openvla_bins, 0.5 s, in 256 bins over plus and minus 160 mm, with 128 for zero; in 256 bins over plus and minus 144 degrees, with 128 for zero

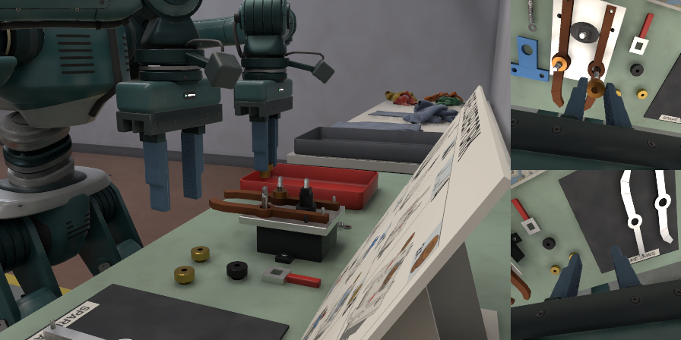R -85 25 501, 1 97 24, -54 21 -81, 41. L 16 -14 698, 1 97 23, -41 21 -89, 24. Base. Camera 294, -2 -97 -24

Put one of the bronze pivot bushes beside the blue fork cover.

128 128 128 128 128 128 95 121 92 207 128 129 128 32 128 128 128
